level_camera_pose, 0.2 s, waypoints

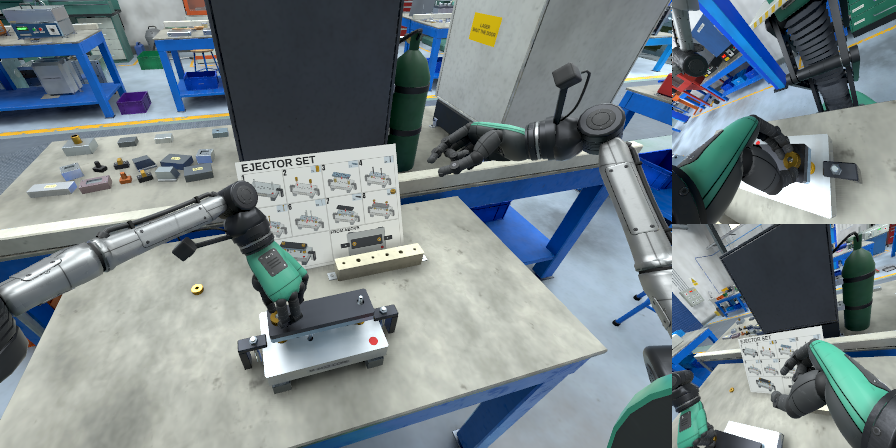R 187 273 489, -82 54 -16, -18 0 98, 16, tips 15 25 124, 15 68 125, 6 44 74, -10 40 66, -22 39 60. L -99 490 321, 0 100 -1, -72 1 69, 19, tips 17 -25 124, 24 -61 126, 6 -57 125, -10 -40 60, -21 -40 54. Base. Head -15 39. Camera 637, 0 65 76, 100 -1 0
R547568372418554484482500598016t500500500i500500500m500500500r500500500l500500500 L475623330500600499428501569019t500500500i500500500m500500500r500500500l500500500 B500500500 E500500

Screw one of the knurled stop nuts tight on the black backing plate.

R547568372418554484482500598015i499500500 L475623330500600499440501580004t500475492i497514494m499512495r500499498l500500499 E500499
